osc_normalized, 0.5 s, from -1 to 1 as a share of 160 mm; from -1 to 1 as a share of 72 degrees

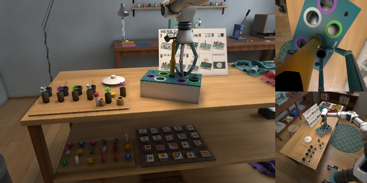R 561 -615 103, -1 -4 -100, 88 -47 1, 39, tips 0 -26 199, 22 13 199, -22 13 199. Base. Camera -301 -303 408, 91 -9 -41, -11 -99 -2

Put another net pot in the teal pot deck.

[0.000, 0.000, 0.000, 0.000, 0.000, 0.000, 0.52, 0.000, -0.045, 0.009, 0.067, 0.039, 0.015, -0.063, 0.033, 0.014, 0.000, 0.000, 0.000]
